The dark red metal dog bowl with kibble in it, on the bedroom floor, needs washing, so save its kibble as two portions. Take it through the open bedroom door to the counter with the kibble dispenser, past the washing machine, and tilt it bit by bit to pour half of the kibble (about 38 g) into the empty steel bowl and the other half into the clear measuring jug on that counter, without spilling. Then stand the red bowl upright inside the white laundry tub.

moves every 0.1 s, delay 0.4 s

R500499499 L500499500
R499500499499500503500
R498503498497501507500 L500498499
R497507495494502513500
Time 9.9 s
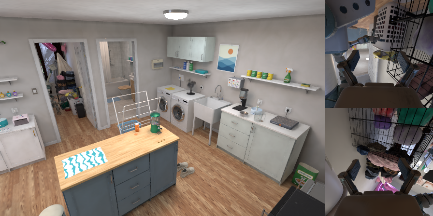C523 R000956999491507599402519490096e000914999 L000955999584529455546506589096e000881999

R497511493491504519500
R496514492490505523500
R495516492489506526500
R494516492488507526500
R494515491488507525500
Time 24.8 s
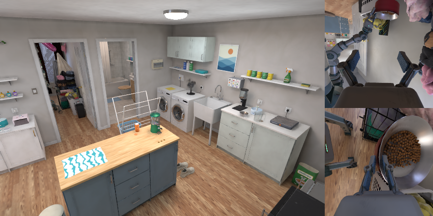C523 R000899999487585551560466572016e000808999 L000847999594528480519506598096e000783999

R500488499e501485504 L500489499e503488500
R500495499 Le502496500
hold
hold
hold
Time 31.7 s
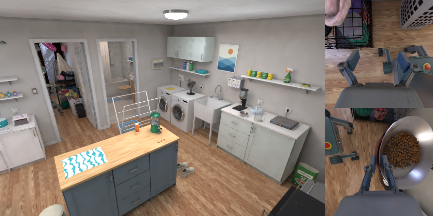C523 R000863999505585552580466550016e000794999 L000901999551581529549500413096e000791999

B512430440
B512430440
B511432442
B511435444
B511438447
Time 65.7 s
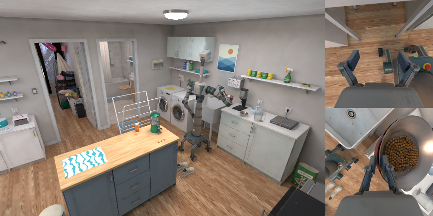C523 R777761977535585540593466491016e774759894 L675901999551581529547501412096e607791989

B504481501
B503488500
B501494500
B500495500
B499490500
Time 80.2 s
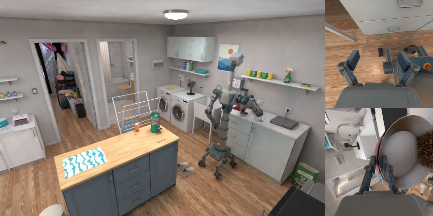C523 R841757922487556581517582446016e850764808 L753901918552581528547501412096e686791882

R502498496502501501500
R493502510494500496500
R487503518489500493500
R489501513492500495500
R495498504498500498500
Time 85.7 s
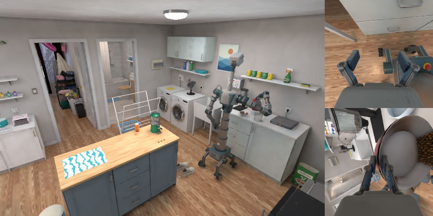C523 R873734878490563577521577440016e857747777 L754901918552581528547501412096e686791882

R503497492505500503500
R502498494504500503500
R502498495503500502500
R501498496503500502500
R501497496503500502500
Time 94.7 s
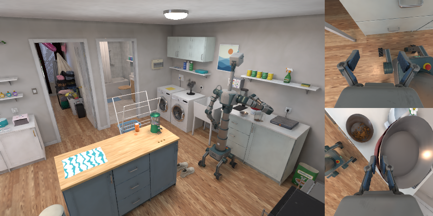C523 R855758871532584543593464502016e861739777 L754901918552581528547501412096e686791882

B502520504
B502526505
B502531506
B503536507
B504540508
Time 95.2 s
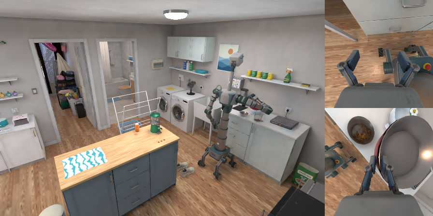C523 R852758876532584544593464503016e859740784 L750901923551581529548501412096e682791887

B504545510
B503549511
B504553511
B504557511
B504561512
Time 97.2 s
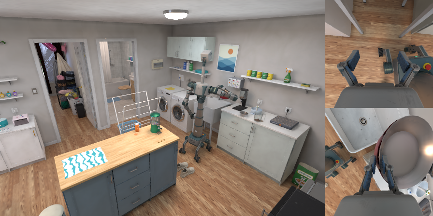C523 R765758999523584549591463520016e789739912 L656901999545581538564501423096e597791980

B504555511
B504551510
B504547510
B504543509
B503537508
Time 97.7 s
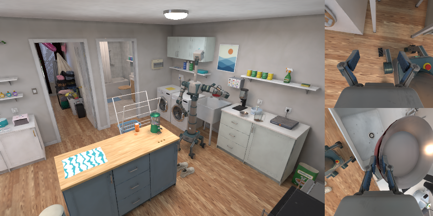C523 R741758999521584550590463524016e772739937 L632901999544581540567500426096e577791997

B502532507
B502527505
B502522504
B501516503
B501510502
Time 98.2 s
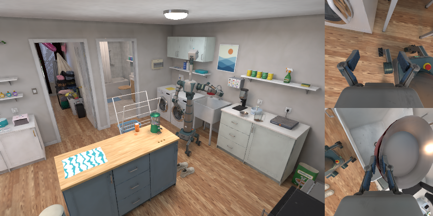C523 R720758999519584550589463528016e753739962 L610901999542581541570500428096e556791999

hold
B502499506
B507496518
B513493533
B518490546
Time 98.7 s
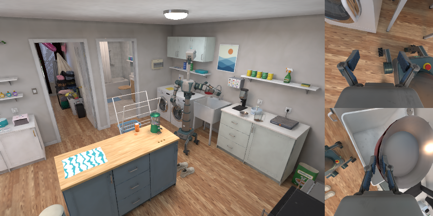C523 R714758999519584550588463529016e747739968 L604901999542581542570500429096e550791999

B523488556
R500498500500500499500 B527487564
R500498499 B528486570
B529485572
B528485570
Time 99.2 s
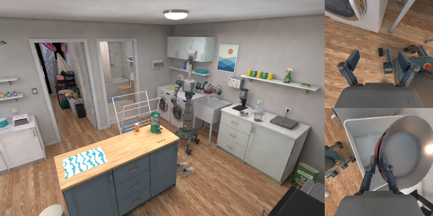C523 R714758999513584552585463538016e755739983 L602901999536581546578501438096e554791999

B526486565
B523488556
B518491545
B512494531
B507496517
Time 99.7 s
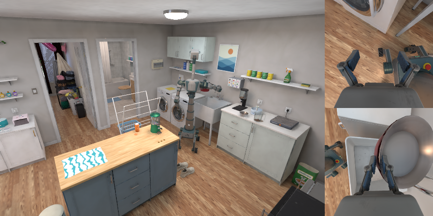C523 R706759999497584553570464561016e770739999 L598901999522581555593501462096e569791999

hold
hold
hold
hold
hold
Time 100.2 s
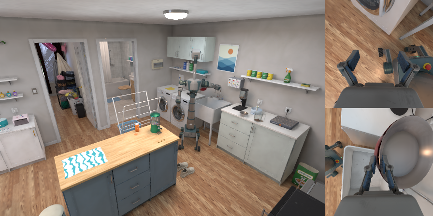C523 R700758999492584553563463568016e771739999 L596901999516581557596501472096e574791999

R503504495501498499500
R507510489501495499500
R512519481500492500500
R517527476500489500500
R520530474500488499500
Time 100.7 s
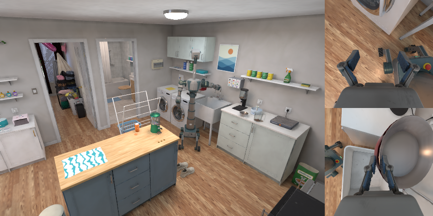C523 R701759999491584553563463569016e772739999 L596901999516581557596501472096e574791999

R520530473500488499500
R519531473500487499500
R520533472500487499500
R520533472500487499500
R520533472500487499500
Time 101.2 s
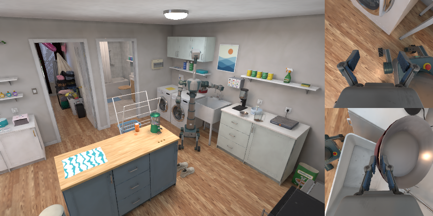C523 R710775999480585549547464581016e783734999 L596901999516581557596501472096e574791999

R521533471499487499500
R521533472499487499500
R520532474500488499500
R519531475500489499500
R518533480500493499500
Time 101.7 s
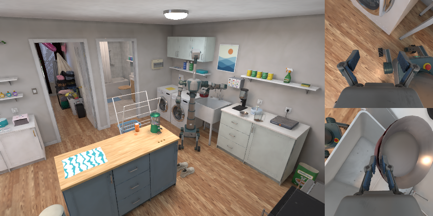C523 R721794999467585541523465591016e787720999 L596901999516581557596501472096e574791999

R517535486500497499500
R515537492500500499500
R514538497501503499500
R513538499501505499500
R513537500501506499500
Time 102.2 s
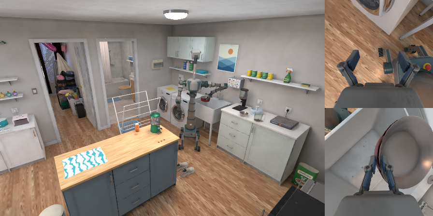C523 R732814999461586534508466594016e787718999 L596901999516581557596501472096e574791999

R510535499501505499500
R507533500501504500500
R504532500501504500500
R502532501501503499500
R502532501501503499500
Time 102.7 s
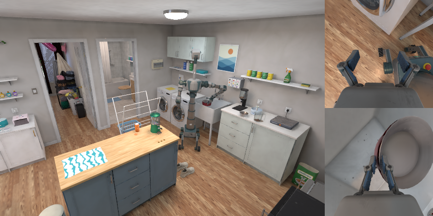C523 R739834999464586537515466593016e785729999 L596901999516581557596501472096e574791999

R502532501501503499500
R501533500501503499500
R501532501501503500500
R501527501501503500500
R502522502501502499500
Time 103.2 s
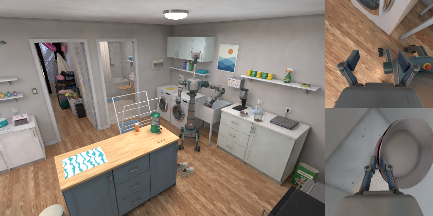C523 R741856999467586539521466592016e780746999 L596901999516581557596501472096e574791999

R501523500501502499500e486523498
R502526501501503500500e479534481
R501528497501503500500e475537479
R501520497e481526487
R501510499501502499500e489514494
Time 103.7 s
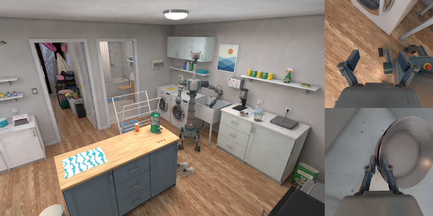C523 R742871999469586541525466591016e776754999 L596901999516581557596501472096e574791999

Re495507496
R499498499
hold
hold
R498497500
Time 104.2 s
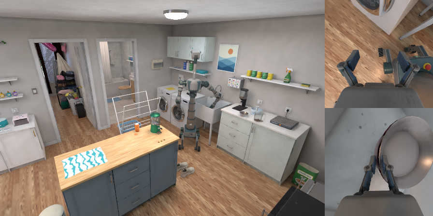C523 R743882999470586542529467590016e766768999 L596901999516581557596501472096e574791999

hold
R498501500
R498505500
R498511499502500499500
R498517499
R498517499
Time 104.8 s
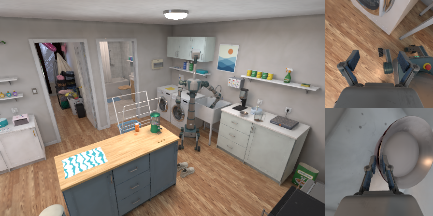C523 R743883999470586542529466590016e765768999 L596901999516581557596501472096e574791999

R498514499
R499510499
R499507499502500499500
R500503500
R499503499500500500528
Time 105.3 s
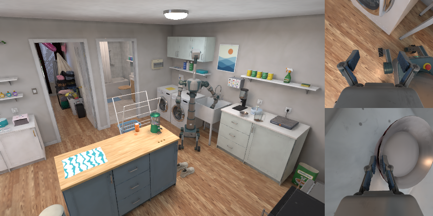C523 R742892999470585542529466589016e755778999 L596901999516581557596501472096e574791999

hold
hold
R499500501
R499499500
hold
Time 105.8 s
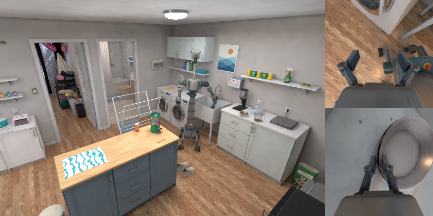C523 R742894999470585543529465589019e751781999 L596901999516581557596501472096e574791999

hold
hold
hold
hold
R500498501
hold
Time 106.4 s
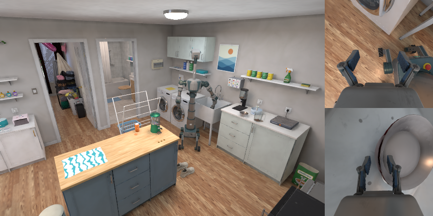C523 R742896999470585543529465589044e750782999 L596901999516581557596501472096e574791999

hold
hold
R501495498
R502490497
R503483495
R504477494e527478494
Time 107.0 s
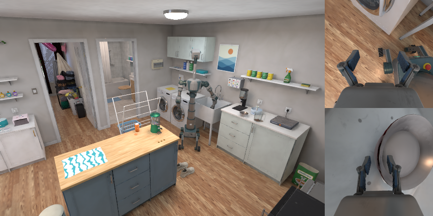C523 R742895999470585543529465589044e750782999 L596901999516581557596501472096e574791999

R503470494e533471498
R500466496500500500500e533467502
R497471499e526472506
R495478501e518479509
R494481502e513482509
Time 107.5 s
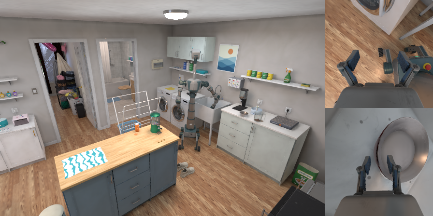C523 R744888999471585543529465589044e758775999 L596901999516581557596501472096e574791999

R494481502e510484505
R493481501e506491493
R491473501
R489461503
R489453506
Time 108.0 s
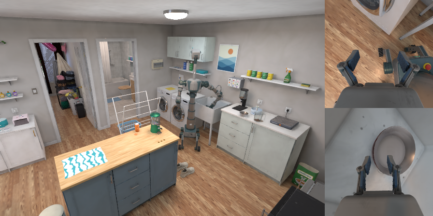C523 R742874999471585543528465589044e772759999 L596901999516581557596501472096e574791999

R488452506
R487452506500500500500
R487452506
R487450506
R486449506
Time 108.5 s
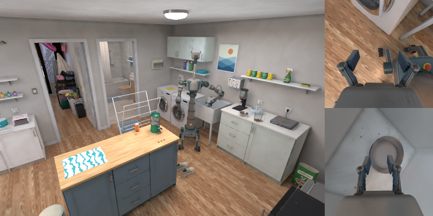C523 R738856999471585543528465589044e775754999 L596901999516581557596501472096e574791999

R486450506
R487454506500500501500
R490464505
R493476503
R495486501
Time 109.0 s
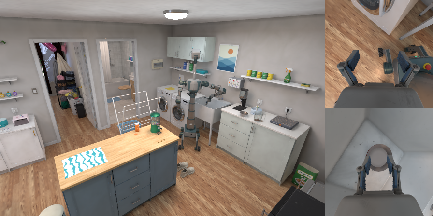C523 R731827999471586543528465589044e783737999 L596901999516581557596501472096e574791999

R497493500
hold
hold
hold
hold
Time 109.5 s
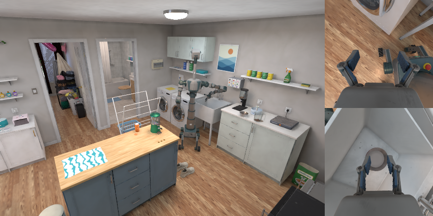C523 R727816999471585543529465589044e785731999 L596901999516581557596501472096e574791999

hold
hold
hold
hold
hold
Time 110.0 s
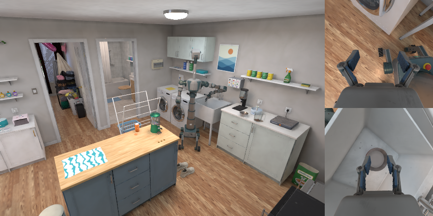C523 R727815999470585543529465589044e785730999 L596901999516581557596501472096e574791999

hold
hold
hold
hold
hold
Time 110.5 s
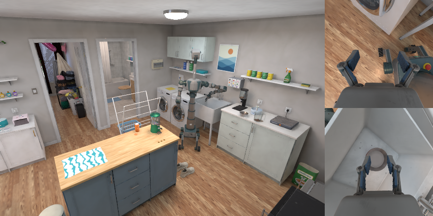C523 R727815999470585543529465589044e785730999 L596901999516581557596501472096e574791999

done
